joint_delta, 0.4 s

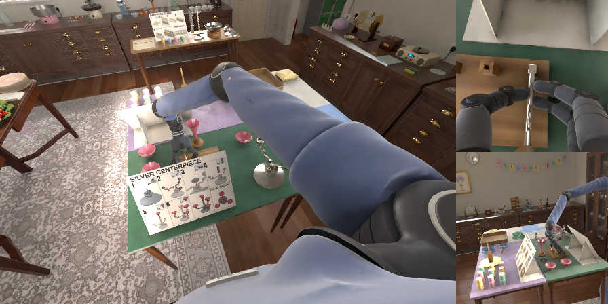R joints 83 6 -127 51 -73 37 49, 806 -91 39, -44 4 -89, 7 100 0, 6, tips 0 -17 158, 15 12 160, -15 11 160. Torso joints 856. Base. Head -24 49. Camera 128 -61 891, 60 -25 -76, -41 -91 -1

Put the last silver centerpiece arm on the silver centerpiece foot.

R502503503507499498502494t500518489i500485490m500484490 B500500500
